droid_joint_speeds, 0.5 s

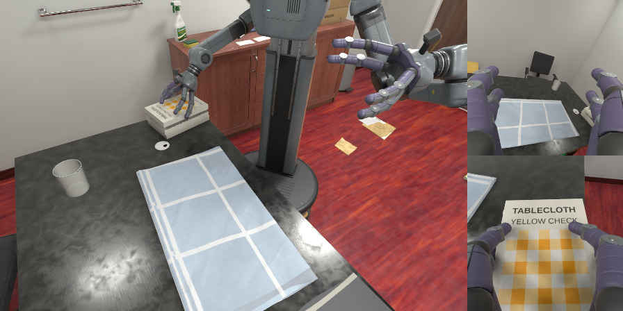R joints -63 -10 32 131 -145 26 -104, 309 -437 97, 65 -32 -69, -43 -90 0, 97, tips 22 -67 180, 22 49 178, -22 91 173, -22 -94 171. L joints 6 31 20 100 -73 74 -136, 630 285 511, 53 -84 -7, -80 -53 29, 151, tips 22 88 176, 22 -88 176, -22 -88 176, -22 88 176. Torso joints 749. Camera 1270 272 784, -70 -29 -65, -38 92 0

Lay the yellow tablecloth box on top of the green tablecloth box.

[0.02, 0.02, -0.02, -0.06, -0.01, -0.03, -0.01, 0.36, 0.000, 0.000, 0.000, 0.000, 0.000, 0.000, 0.000, 0.000, 0.000, 0.000, 0.000, 0.000, 0.00, 0.00, 0.00, 0.00, 0.00, 0.00, 0.00, 0.00, 0.000, 0.000, 0.000, 0.000, 0.000, 0.000, 0.000, 0.000, 0.000, 0.000, 0.000, 0.000, 0.000]
